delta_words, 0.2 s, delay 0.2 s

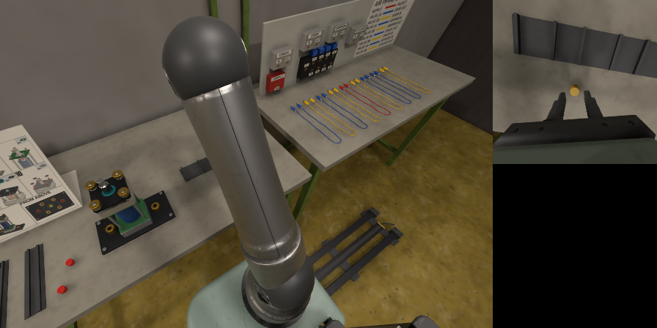R -81 628 483, -1 100 0, 68 0 74, 35. Base. Camera 678, 0 78 63, 100 0 0

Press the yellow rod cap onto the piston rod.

R down 29 near 1 B500500500
